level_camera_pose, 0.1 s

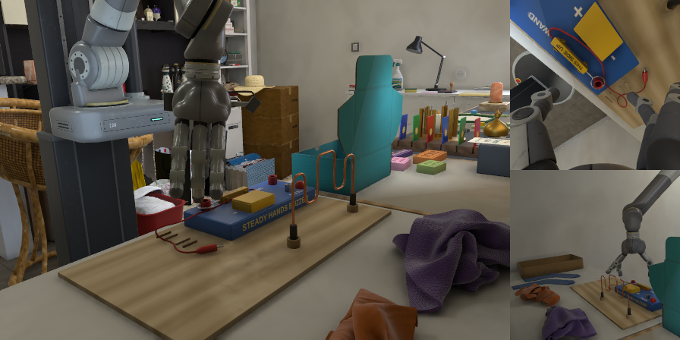R -106 203 752, -8 100 -2, 7 -1 -100, 123, tips 0 -76 176, 30 124 157, 0 70 178, -30 125 157. Base. Camera 1098, -1 25 97, 100 3 0
R474551438492600498507499400123t500500500i500500500m500500500r500500500 B500500500

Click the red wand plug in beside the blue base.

R470551435486599501473497404107t500507500m500488500
